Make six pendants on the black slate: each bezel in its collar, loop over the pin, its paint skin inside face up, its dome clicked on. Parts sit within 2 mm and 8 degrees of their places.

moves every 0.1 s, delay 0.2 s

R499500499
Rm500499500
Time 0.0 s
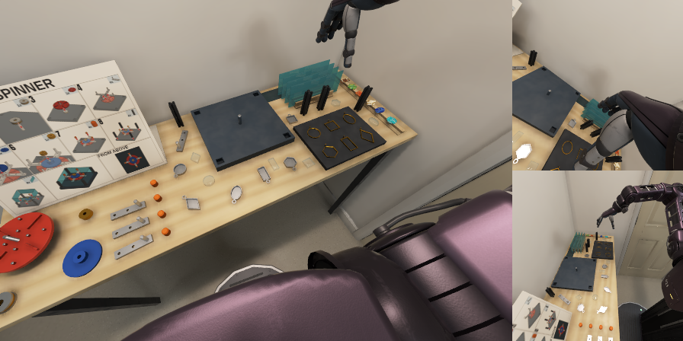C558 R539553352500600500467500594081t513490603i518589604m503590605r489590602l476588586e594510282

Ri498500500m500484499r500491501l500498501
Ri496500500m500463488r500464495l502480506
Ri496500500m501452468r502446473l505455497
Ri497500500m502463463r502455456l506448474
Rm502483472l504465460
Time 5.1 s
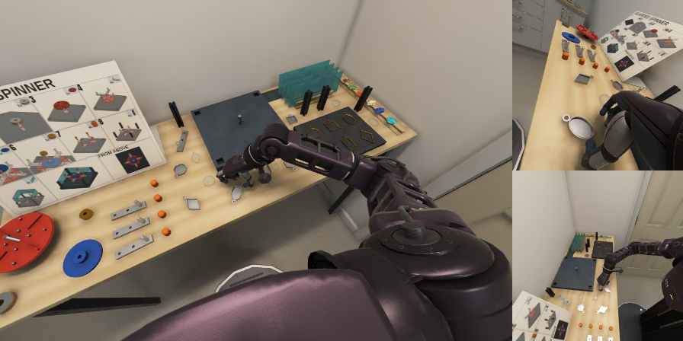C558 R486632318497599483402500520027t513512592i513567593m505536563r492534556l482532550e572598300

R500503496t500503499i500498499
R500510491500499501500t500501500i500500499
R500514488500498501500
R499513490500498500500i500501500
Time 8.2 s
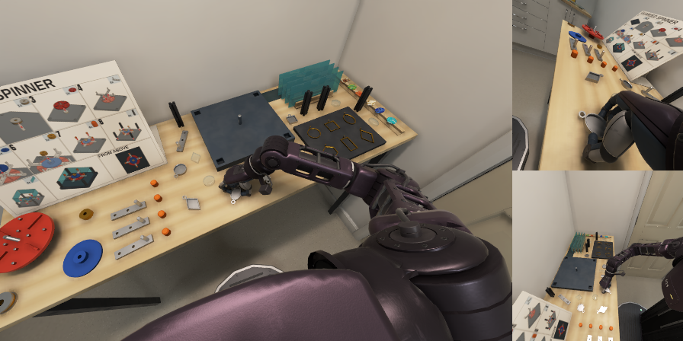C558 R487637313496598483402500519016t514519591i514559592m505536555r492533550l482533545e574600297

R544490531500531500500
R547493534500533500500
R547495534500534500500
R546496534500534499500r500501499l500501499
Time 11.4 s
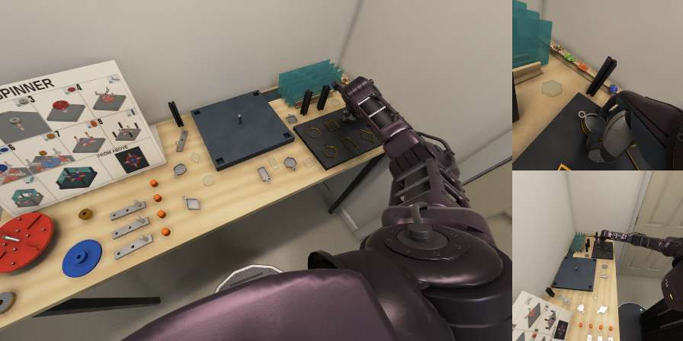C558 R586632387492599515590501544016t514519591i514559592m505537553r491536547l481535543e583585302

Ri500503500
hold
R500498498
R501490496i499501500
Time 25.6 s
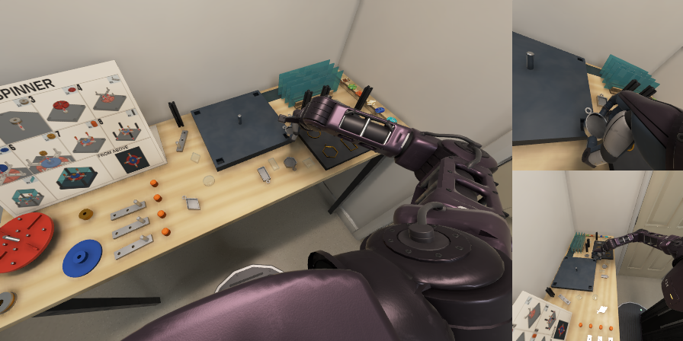C558 R533624363482598503518500598022t514515590i514562592m505538553r491535548l482535543e590579298

R534512510500522499500
R522512506500514500500
R510508503500507500500
R503503501
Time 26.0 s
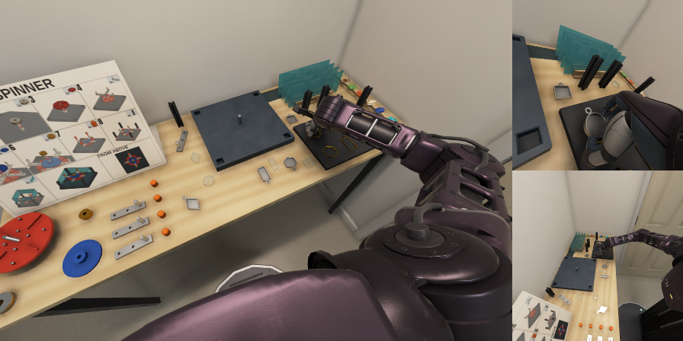C558 R549628369485598509552500585022t514515590i514562592m505538553r491535548l482535543e592579296

hold
R499499499500500499500
hold
hold
hold
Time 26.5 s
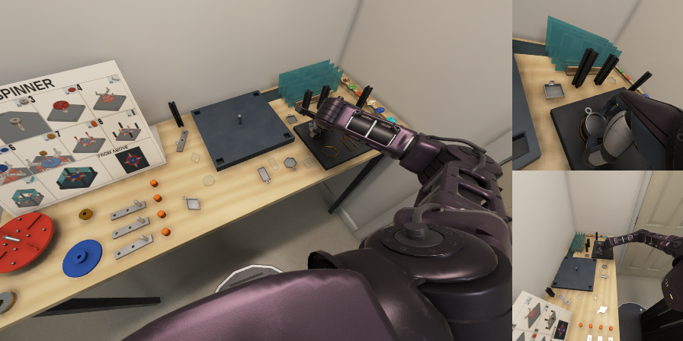C558 R551630369485598510556500583022t514515590i514562592m505538553r491535548l482535543e592580296

R500503499t500508498i501491497r500501499
R500506499
R500507499500501500500
R500505499t500506499i501493498
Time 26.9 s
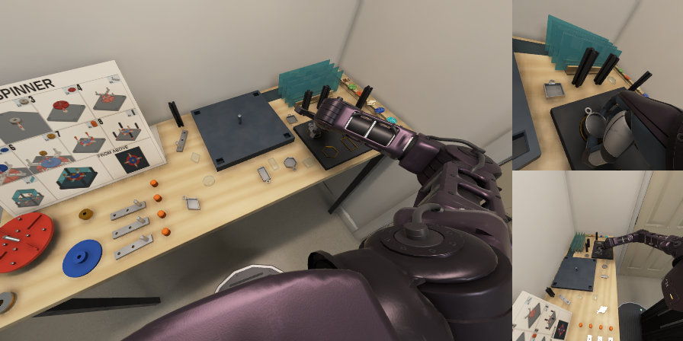C558 R551631369486598509556500583022t513515591i514562592m505538553r491536547l482535543e592580296

Rt500502500i500497500
R499501499t500499500i500501500
Rt499497500i500503500
Rt499496500i500503500
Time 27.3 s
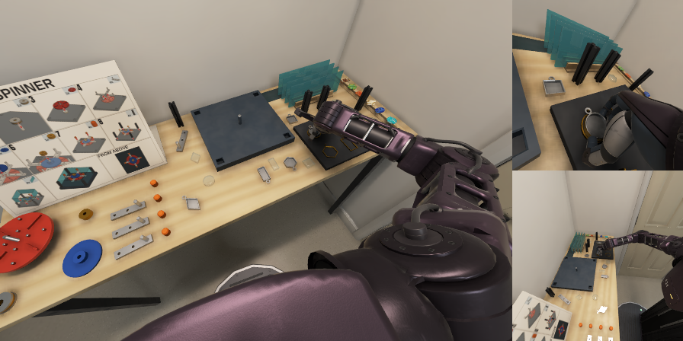C558 R552633369486598510556500583023t513515591i513563592m505538553r491536547l482535543e591581296

hold
Rt500499500
Ri499503500
R500499500
R501491499
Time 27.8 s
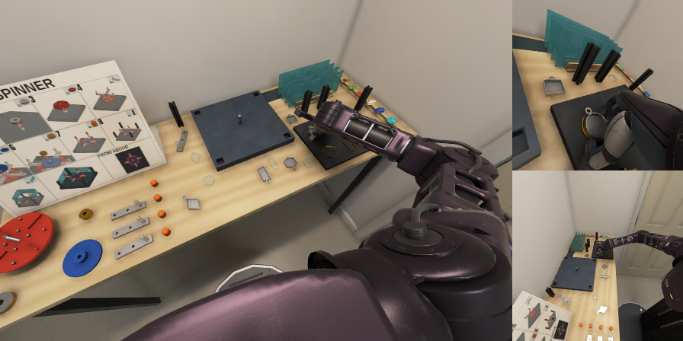C558 R551633369486598510556500583027t512511591i514564591m505538553r491536547l482535543e591581296

R503483497i499502501
R506481495i500501500m500499503r500498502l500499502
R507485494i500499500m500499506r500498503l500499504
R505491495i500499500m500498506r500498505l500499504
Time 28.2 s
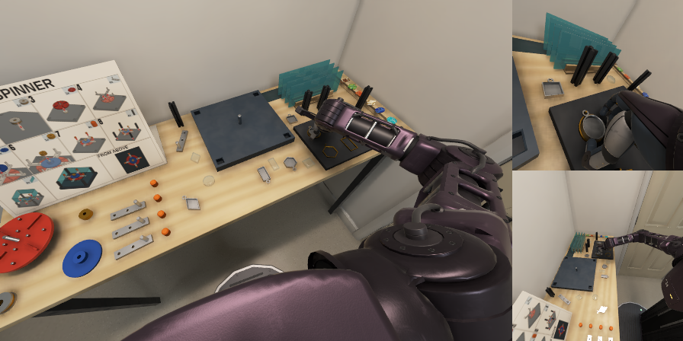C558 R552631369486598510556500583028t513512591i513567591m505538553r491536547l482535543e592580296

Rm500500505
Rm500500504
Rr500500502l500500501
Rm500500502l500500501
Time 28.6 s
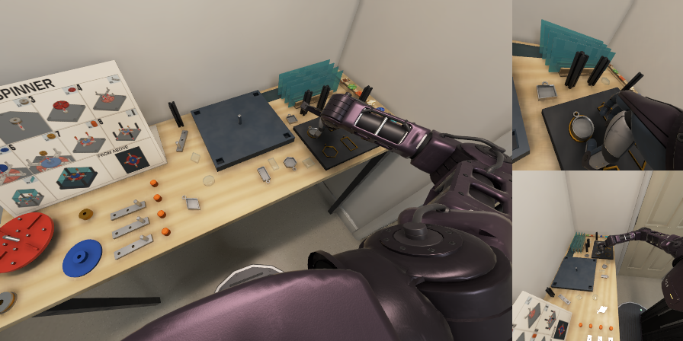C558 R554626367486598510556500583027t513512591i513567592m505536559r492534551l482534547e595577295

Rt504502501i500503501m500500502
Rt523514503i500515504m499502515r500498505l500500501
Rt540531497i502532503m498523538r499505528l500499513
Rt542548485i507545493m498567538r495539547l494517535
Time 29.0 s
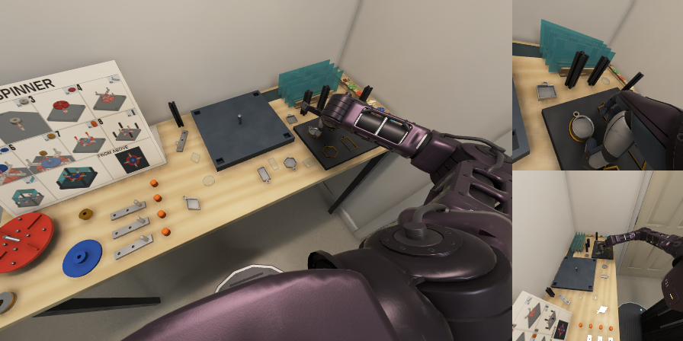C558 R554626367486598510556500583027t515512591i513568592m505536563r492534553l481533548e595577295

Rt523556473i506536488m499584514r494584528l485554533
Rt499550472i507520488m500572486r494582504l483568512
Ri505508493r498554482l488555490
Rt493512492i502500500m500512491l495523487
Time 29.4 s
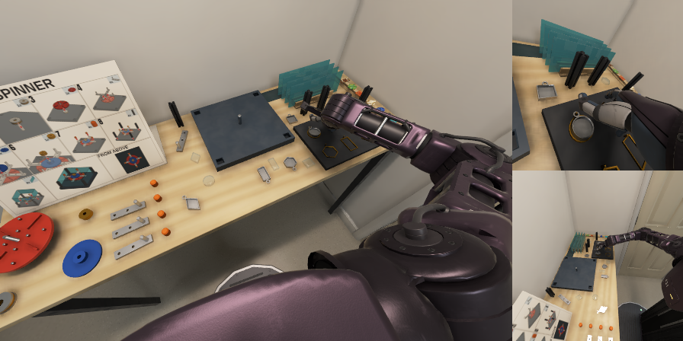C558 R554626367486598510556500583034t562564576i518614587m503606602r486587602l473562588e595577295

Rt494497504i496482515m500486510r501498502l500505495
Rt493483511i492454524m500443518r502464516l502483510
Rt484471511i493432519m501415492r505426503l510449509
Rt475463503i497442508m502429466r506424471l515435485
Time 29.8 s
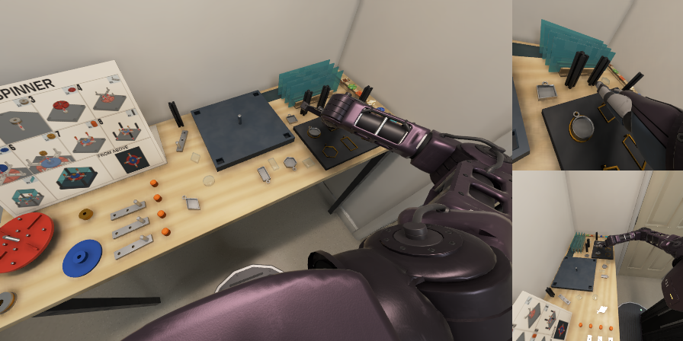C558 R554626367486598510556500583019t551583565i519609592m503619595r485616587l465600575e595577295

Rt476468495i500466499m502462458r504450457l512450469
Rl508479469
Rt490489496i500496499r501497489l504497486
Rt495497498i500497499r500500495l501500495
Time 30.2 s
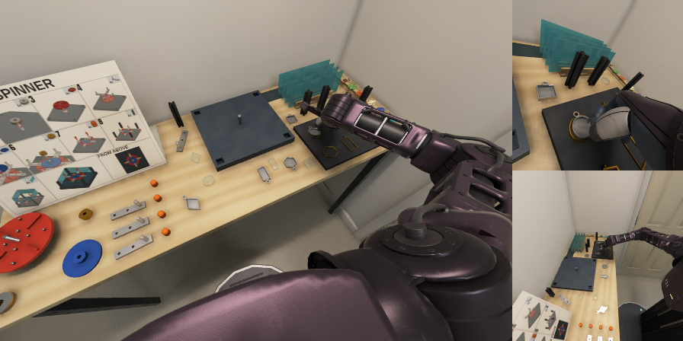C558 R554626367486598510556500583000t528549572i514547607m505538571r491536570l478535568e595577295

R499500499499497499500t498499499l500500496
R497500497499491498500t498499499i500497499
R496501494498484496500r500500499
R494502491497477493500i500499500
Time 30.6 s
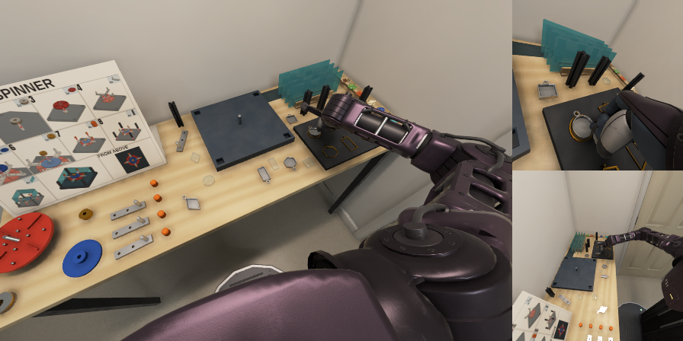C558 R554626367486599508554501584000t519538568i514541605m505536563r491534556l481532551e595577295

R493503490497475492500t500499500
R493502491498476492500
R494502492498480494500
R495501494499484495500
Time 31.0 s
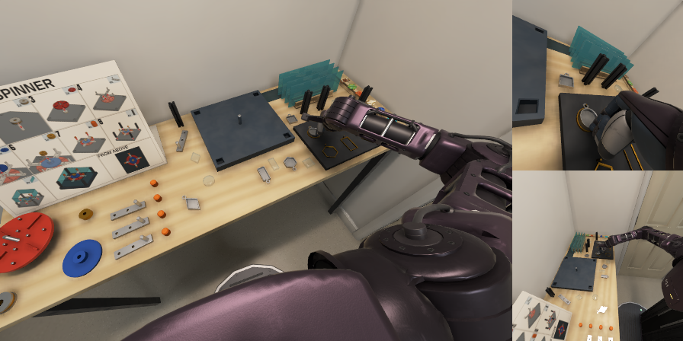C558 R553627364492600503530500595000t517538567i514540605m505536563r491534556l481532550e597574293

R497501496499490497500
hold
hold
hold
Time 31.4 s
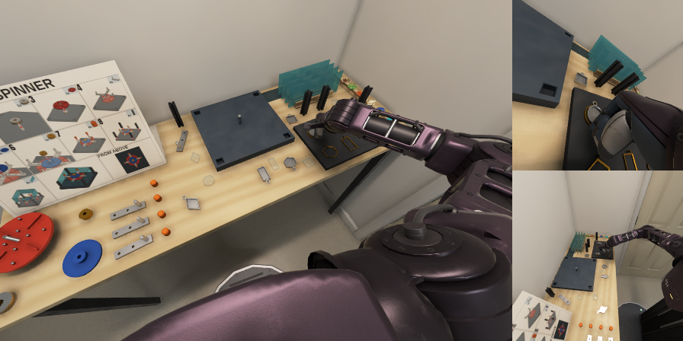C558 R551628362500600500507500600000t518537568i514540605m505536563r491534556l481532550e598573292

R499502501
R499505502
R499505503
R500501503
R503492502
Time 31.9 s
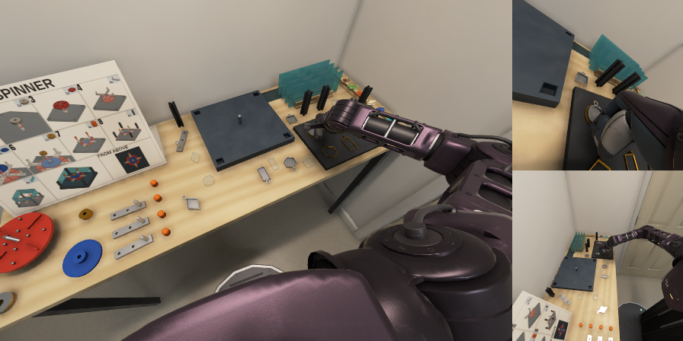C558 R551629362500600499507501600000t518537568i514540605m505536563r491534556l481532550e598573292

R506485501
R510482499
R512483498
R509489498
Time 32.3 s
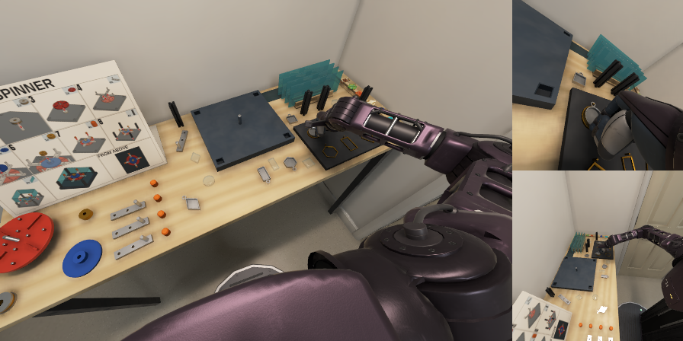C558 R552627363500600499507501600000t518537568i514540605m505536563r491534556l481532550e599572292

hold
R500499500
R499500500
hold
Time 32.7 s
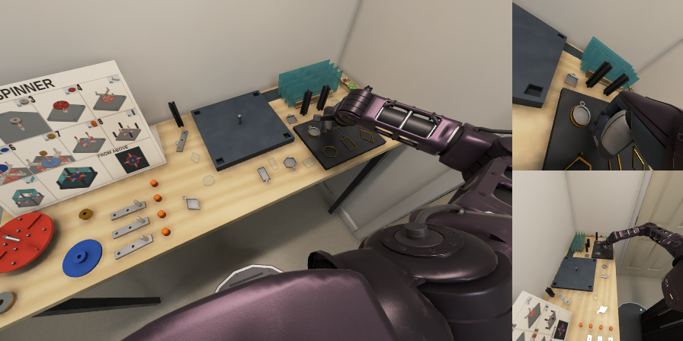C558 R556622363500600500507500600000t518537568i514540605m505536563r491534556l481532550e601568291

R499498499e501495500
R499494499e501490500
R499487499e501485500
R499481499e500482500
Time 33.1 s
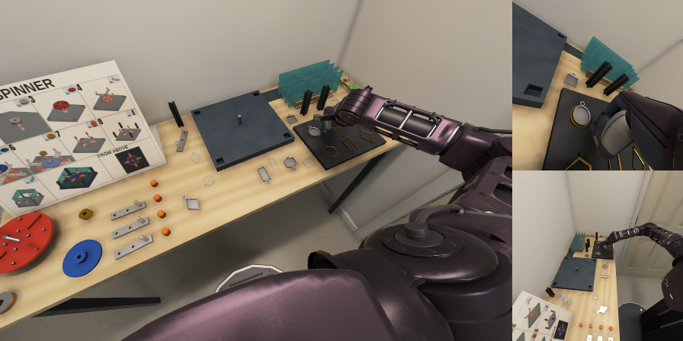C558 R556622363499600499507501600000t518537568i514540605m505536563r491534556l481532550e601568291

R500475499e501477499
R500472500e501475499
R499474500e501476500
R499478500e500479500
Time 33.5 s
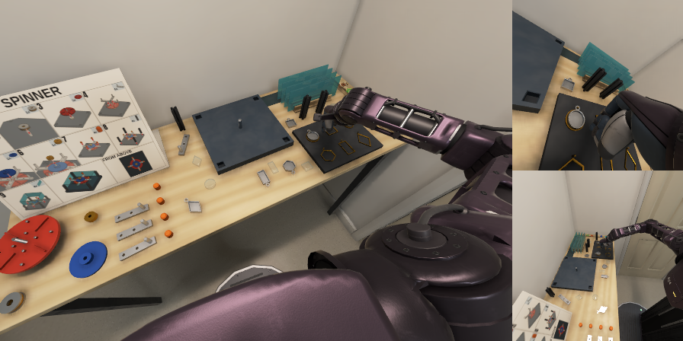C558 R556621363499600499507501600000t518537568i514540605m505536563r491534556l481532550e601567291

R499479499e500479499
R499477499e500477499
R499475499e500475500
R499476500e500476500
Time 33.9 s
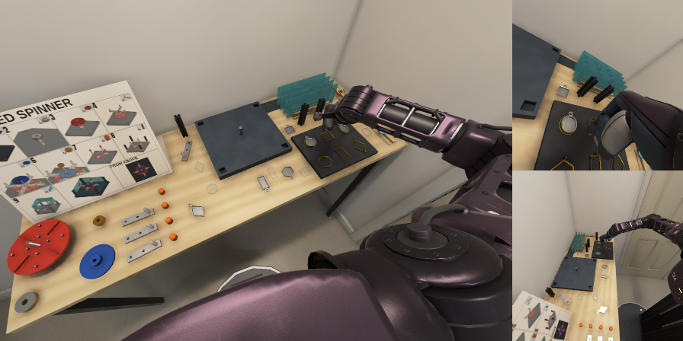C558 R556621363500600499507501600000t518537568i514540605m505536563r491534556l481532550e601567291

R499476500e501476500
R499480500e500479499
R499478499e501478499
R499479499e500479499
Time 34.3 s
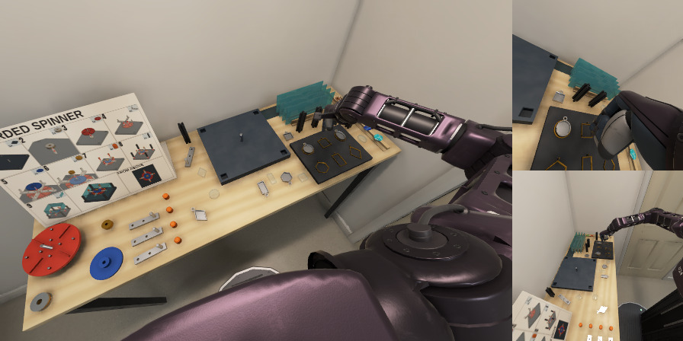C558 R556621363500600499507501600000t518537568i514540605m505536563r491534556l481532550e601566291

R499476499e501477499
R499478499e500478499
R499481499e500478500
R499487500e500482500
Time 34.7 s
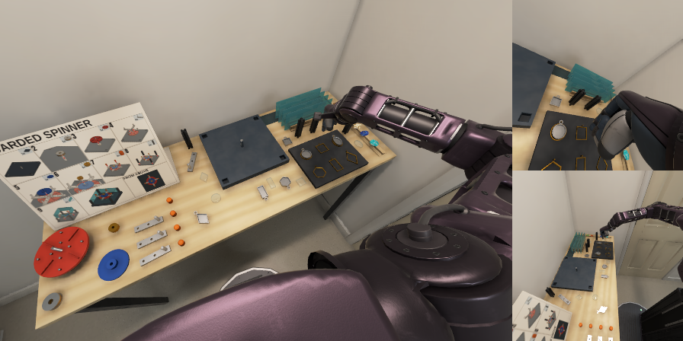C558 R556621363500600499507501600000t518537568i514540605m505536563r491534556l481532550e601567291

hold
R499498499
R499499499
hold
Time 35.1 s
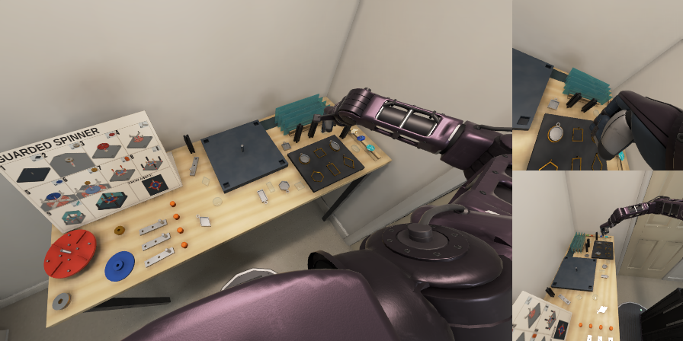C558 R556622363500600500507500600000t518537568i514540605m505536563r491534556l481532550e601567291

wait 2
Rt500500501i500502501
Rt499499513i498513503
Rt497486531i498525504
Rt495463535i498540500l501501500
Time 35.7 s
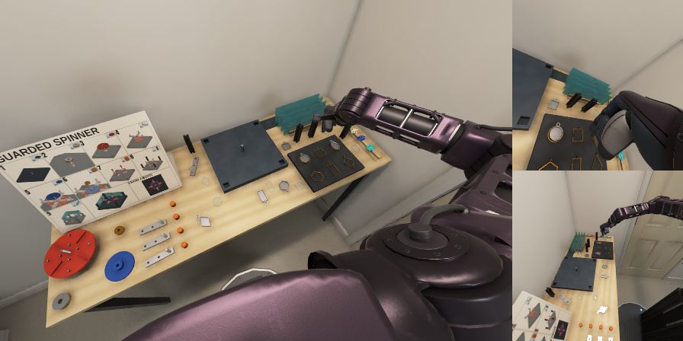C558 R556622363500600499507501600000t518537568i514540605m505536563r491534556l481532550e601567291

Rt496457524i500537497
Rt498466508
Rt499482499
Rt500492498i500506498
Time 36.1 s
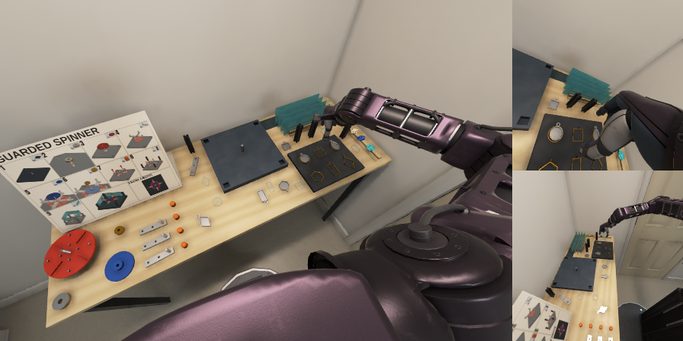C558 R556622363500600499507501600043t513502605i513579607m505536563r491534556l482533550e601567291

hold
Ri500503499
hold
hold
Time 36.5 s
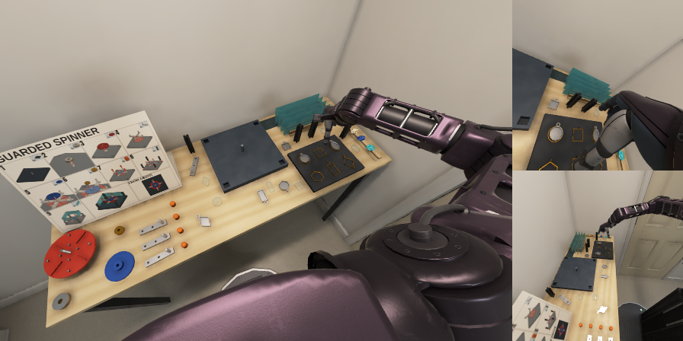C558 R556622363500600499507501600059t513490603i513586605m505536563r491534556l482533550e601567291

hold
R498500499500499500500t500502500i500499500
R493505496500493500500t500517501i500488501
R486511492500485500500i500489501
R479518488500476500500t500515501i500485501
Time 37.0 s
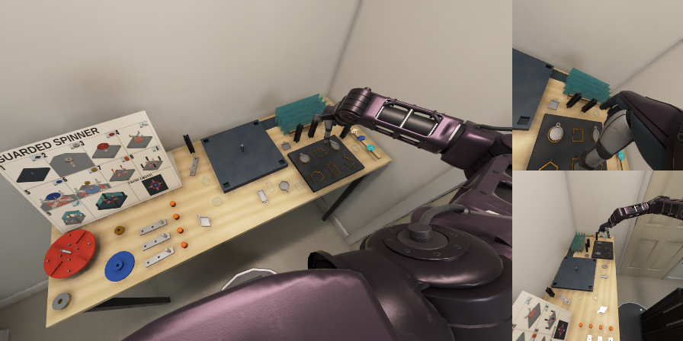C558 R556622363500600499507501600060t513490603i513589604m505536563r491534556l482533550e601567291

R474523485500469500500t500512500i500487500
R471525483501466500500t500512500i500487500
R470526483501466500500t500511500i500488500
R469526483500466500500t500501500i500498500
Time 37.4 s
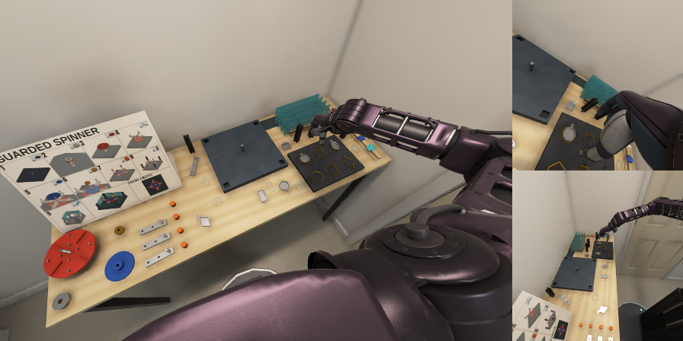C558 R549628359500600499477501597034t513508605i513572605m505536563r491534556l482533550e601568290

R470526483500466500500t500504499i500494499m500500498r500500499l501500499
R471525484500466500500t500502500i500497500m500501500r501500500l501500500
R471525484500466500500r501500500
R470525484500466500500m500500501r500500501
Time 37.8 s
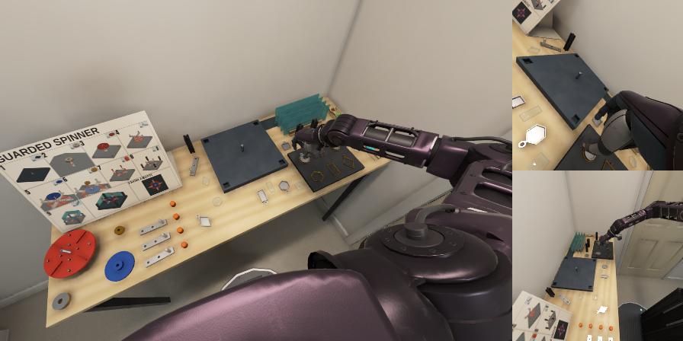C558 R537639352500600500435500576021t513516604i513563605m505536562r491534556l482533550e598573292

R470525483500465500500t500508499i500492499m500500499r499500498l500500499
R470526483500465500500t500503499i500497499m500499500r499500500l499500500
R470525483501465500500t499500500i499500500m500500501l500499500
R470525483501466500500t500497501m500500501r500500501l500500501
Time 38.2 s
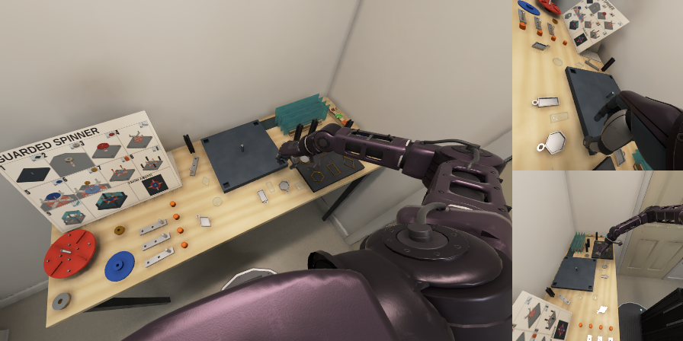C558 R526650346500600499408501539016t513520604i513559605m505537562r492534555l482533550e591580297

R470525483501466500500i500503501
R473523484500468500500
R475521485500470500500
R480517488500476499500
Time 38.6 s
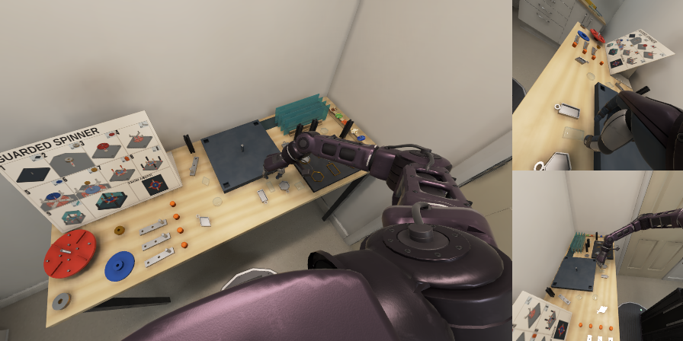C558 R515659340500600500400500498015t512520604i512558605m505536563r491534555l482533550e580590301

R485512491501483499500
R492506495501491500500
hold
hold
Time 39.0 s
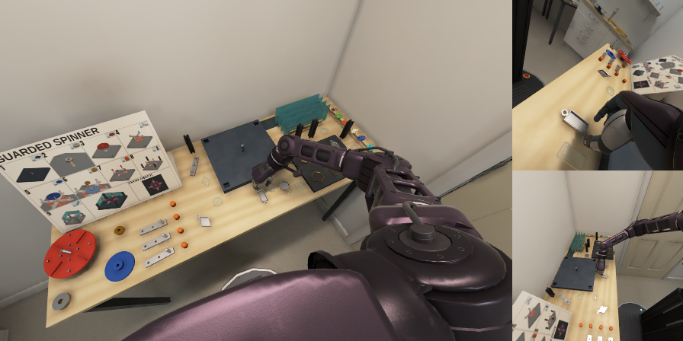C558 R506667335501600500409501459016t513520605i513559606m505536563r492534556l482533550e569596305

hold
hold
R501504494500501500500
R502508490500502500500
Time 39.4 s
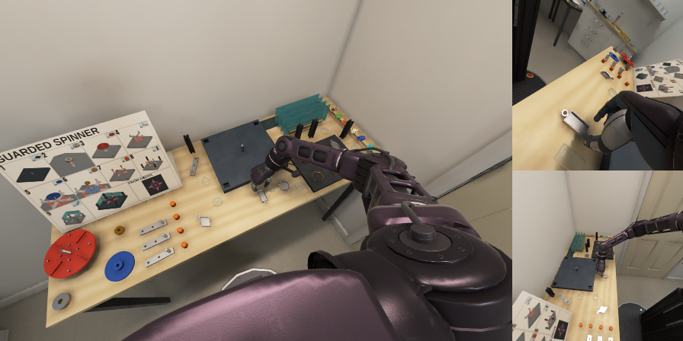C558 R505668334500600500410500457016t513520605i513559606m505536563r492534556l482533550e567596305

R503511488e504501495
R502510490500502499500
R501510492
R501509494
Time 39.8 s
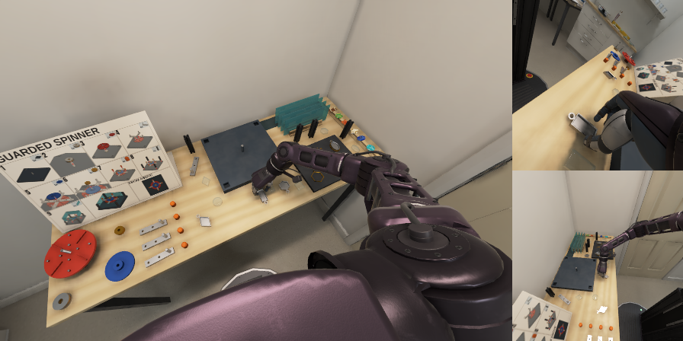C558 R506672331500600500409500458016t513520605i513559606m505536563r492534556l482533550e569597303

R501506497
hold
hold
Rt500507500i500494500
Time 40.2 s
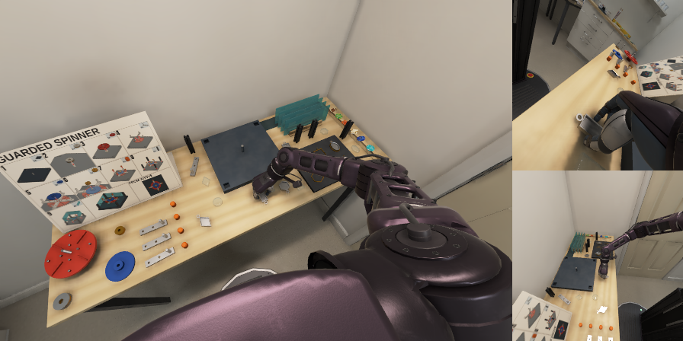C558 R507675329501600500409501459016t513520605i513559606m505536563r492534556l482533550e569598302

hold
hold
Rt500503499i500496499
Rt501508497i501491497m500500499r500500499l500500499
Rt501513496i502486496m500500497r500500497l501500498
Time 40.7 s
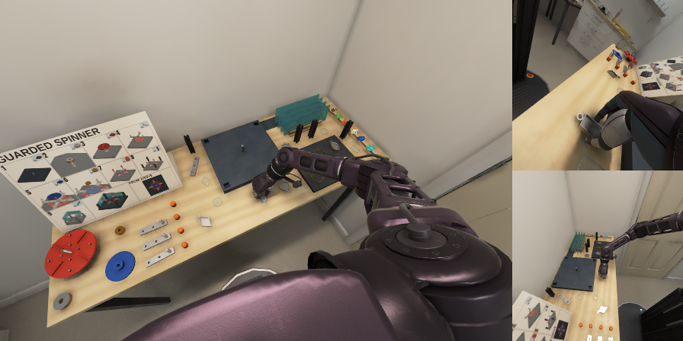C558 R507674329501600500409501459011t513524605i513557606m505536563r492534556l482533550e569598302

Rt501515495i502485495
Rt501514496m500500497l501500498
Rm500500497r500500498l501500498
Ri502486496r500500498
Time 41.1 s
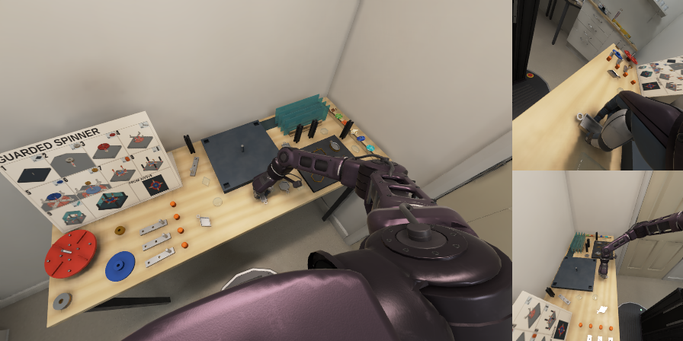C558 R507675329501600500409501460009t513525604i513556605m505537560r492534553l482533549e569598302

Rm500500497r500500498l500500498
hold
R501495500500502500500m500500497r500500498l500500498
R505486501501507499500
R511482504501515497500
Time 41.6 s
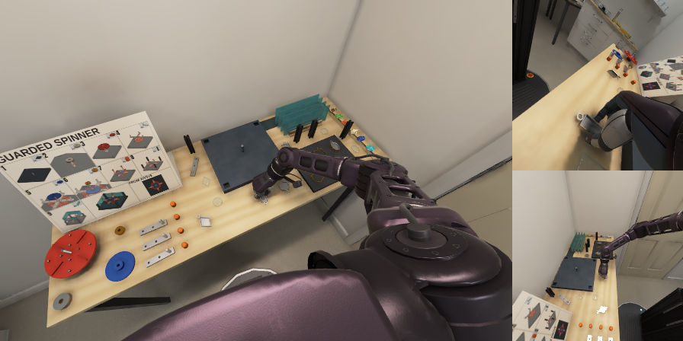C558 R507675329501600500409501459009t513524604i513556605m505537556r492534551l482533546e569598302

R519484507502524495500m500501498r500501498l500501498
R523489509501529494500
R525491509501532493500
R525493509500533493500
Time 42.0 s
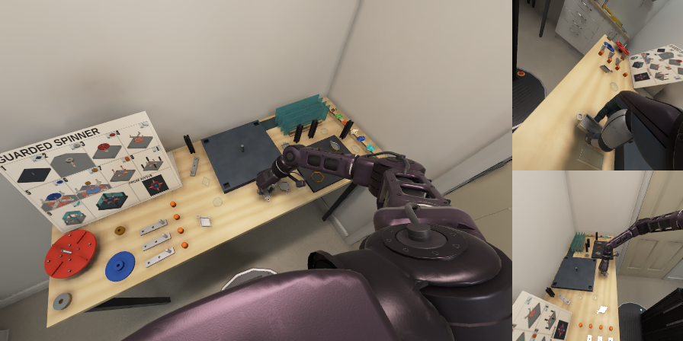C558 R512669331505600501403505477009t513524604i513556605m505537554r492534549l482533545e576594301

R525494509499533493500r500501499l500501499
R525494510498533494500
R526494510498533494500
R525493510498533496500
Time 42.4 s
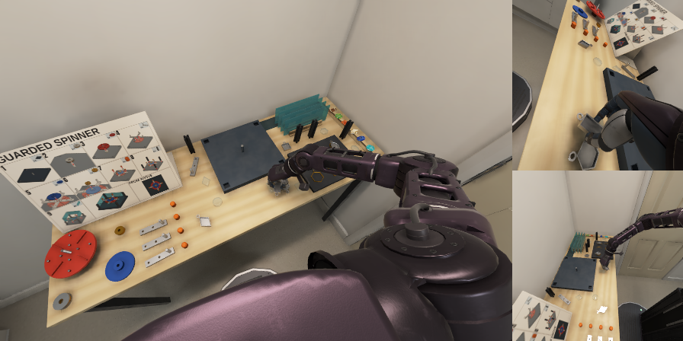C558 R522666335514599497403514522010t513524604i513556605m505538553r492535548l482534543e585589298

R526494509498533497500
R526493510498533498500
R526494510499533499500
R526493510500534500500
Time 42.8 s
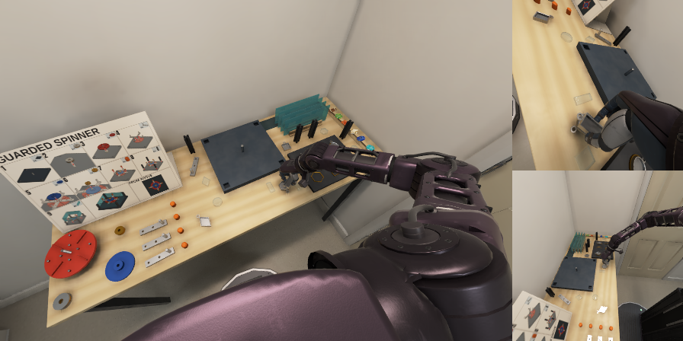C558 R533664339516598487424521561010t513524604i513556605m505538553r492535547l482535543e590586294

R526494510502534500500
R526493509503533501500
R525494509504533501500
R526493509505533501500e507495494
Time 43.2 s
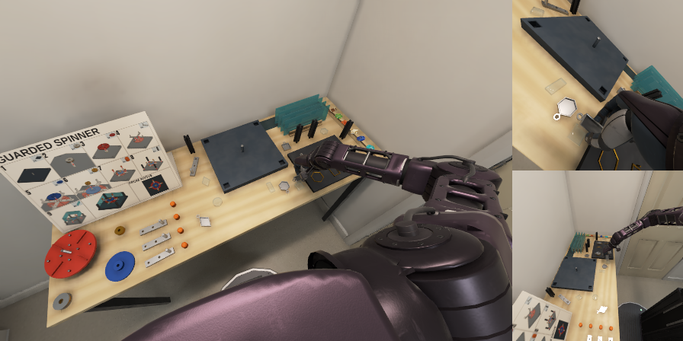C558 R544661343509598481460521589010t513524604i513556605m505538553r492535547l482535543e594584290

R525494509506533500500e505496496
R525494509507533499500
R525494510507533499500
R525494510507533498500
